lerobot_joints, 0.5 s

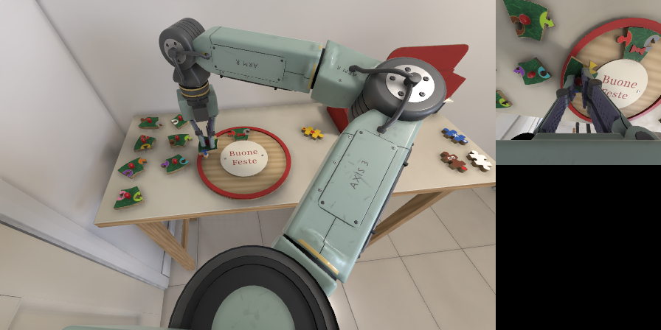R joints 40 109 -79 113 -68 92 54, 633 145 71, 0 0 -100, 35 -94 0, 10. Torso joints 567. Camera 232 5 470, 62 4 -78, 6 -100 0
{"j1.pos": 40.3, "j2.pos": 109.4, "j3.pos": -79.1, "j4.pos": 112.7, "j5.pos": -68.1, "j6.pos": 92.2, "j7.pos": 54.3, "grip.pos": 9, "t1.pos": 567.4}

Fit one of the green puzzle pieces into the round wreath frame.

{"j1.pos": 40.6, "j2.pos": 107.1, "j3.pos": -80.9, "j4.pos": 111.3, "j5.pos": -71.1, "j6.pos": 91.9, "j7.pos": 74.0, "grip.pos": 7, "t1.pos": 568.7}
